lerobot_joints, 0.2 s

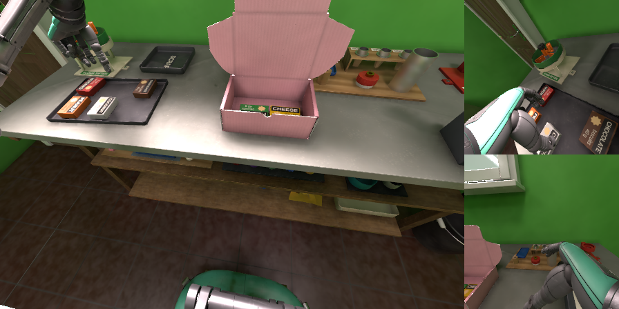R joints 70 113 -52 119 130 -26 18, 502 -364 216, 37 62 -69, 93 -25 27, 96, tips 15 -12 123, 23 106 124, 6 106 125, -10 40 66, -21 39 60. L joints 81 53 -43 77 32 -105 69, 612 483 118, -1 -1 -100, -37 -93 1, 67, tips 15 -6 124, 24 -87 126, 7 -87 125, -10 -40 66, -21 -39 59. Torso joints 170. Base. Head 10 41. Camera 176 15 362, 58 13 -80, 17 -98 -4
{"right_j1.pos": 69.8, "right_j2.pos": 113.1, "right_j3.pos": -52.1, "right_j4.pos": 119.0, "right_j5.pos": 129.8, "right_j6.pos": -25.7, "right_j7.pos": 18.3, "right_grip.pos": 100, "right_thumb_x.pos": 15.1, "right_thumb_y.pos": -12.3, "right_thumb_z.pos": 123.0, "right_index_x.pos": 23.2, "right_index_y.pos": 105.6, "right_index_z.pos": 124.3, "right_middle_x.pos": 6.1, "right_middle_y.pos": 106.3, "right_middle_z.pos": 125.3, "right_ring_x.pos": -10.1, "right_ring_y.pos": 40.1, "right_ring_z.pos": 66.4, "right_little_x.pos": -21.4, "right_little_y.pos": 39.3, "right_little_z.pos": 59.9, "left_j1.pos": 81.2, "left_j2.pos": 52.8, "left_j3.pos": -43.4, "left_j4.pos": 77.0, "left_j5.pos": 31.6, "left_j6.pos": -105.3, "left_j7.pos": 69.1, "left_grip.pos": 69, "left_thumb_x.pos": 14.9, "left_thumb_y.pos": -5.7, "left_thumb_z.pos": 124.3, "left_index_x.pos": 24.3, "left_index_y.pos": -87.5, "left_index_z.pos": 125.5, "left_middle_x.pos": 6.8, "left_middle_y.pos": -87.2, "left_middle_z.pos": 125.0, "left_ring_x.pos": -10.1, "left_ring_y.pos": -40.1, "left_ring_z.pos": 66.0, "left_little_x.pos": -21.4, "left_little_y.pos": -38.5, "left_little_z.pos": 59.2, "t1.pos": 169.7, "forward.pos": 0.0, "left.pos": 0.0, "turn_left.pos": 0.0, "pan.pos": 10.0, "tilt.pos": 40.9}

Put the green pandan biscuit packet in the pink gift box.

{"right_j1.pos": 69.8, "right_j2.pos": 113.1, "right_j3.pos": -52.1, "right_j4.pos": 119.0, "right_j5.pos": 129.8, "right_j6.pos": -25.7, "right_j7.pos": 18.3, "right_grip.pos": 100, "right_thumb_x.pos": 14.9, "right_thumb_y.pos": -12.0, "right_thumb_z.pos": 123.1, "right_index_x.pos": 22.6, "right_index_y.pos": 105.6, "right_index_z.pos": 124.3, "right_middle_x.pos": 5.4, "right_middle_y.pos": 106.3, "right_middle_z.pos": 125.3, "right_ring_x.pos": -10.2, "right_ring_y.pos": 40.2, "right_ring_z.pos": 66.3, "right_little_x.pos": -21.2, "right_little_y.pos": 39.3, "right_little_z.pos": 59.9, "left_j1.pos": 83.4, "left_j2.pos": 50.2, "left_j3.pos": -44.2, "left_j4.pos": 64.2, "left_j5.pos": 26.8, "left_j6.pos": -101.6, "left_j7.pos": 69.8, "left_grip.pos": 70, "left_thumb_x.pos": 15.0, "left_thumb_y.pos": -5.2, "left_thumb_z.pos": 124.3, "left_index_x.pos": 24.2, "left_index_y.pos": -87.2, "left_index_z.pos": 125.5, "left_middle_x.pos": 6.7, "left_middle_y.pos": -87.6, "left_middle_z.pos": 125.5, "left_ring_x.pos": -10.2, "left_ring_y.pos": -40.1, "left_ring_z.pos": 65.8, "left_little_x.pos": -21.0, "left_little_y.pos": -38.6, "left_little_z.pos": 58.6, "t1.pos": 169.7, "forward.pos": 0.0, "left.pos": 0.1, "turn_left.pos": 0.0, "pan.pos": 10.0, "tilt.pos": 40.9}
